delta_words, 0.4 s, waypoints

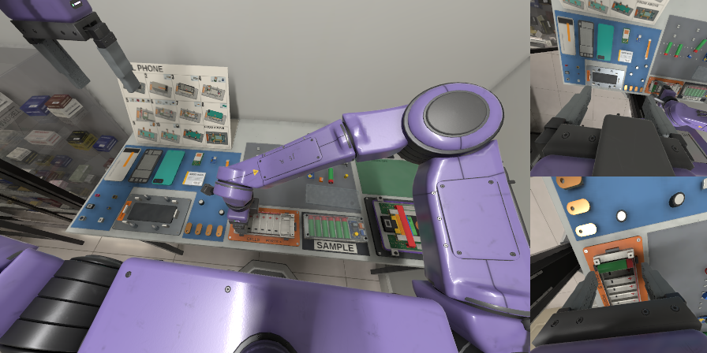R -63 528 184, 0 100 0, 11 0 99, 78. L -300 185 327, 0 100 0, 99 0 -12, 94. Base. Head 7 58. Camera 1383, 0 85 53, 100 0 0

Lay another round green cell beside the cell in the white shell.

R right 75 up 9 away 63 cw 24 L away 1 B501500500
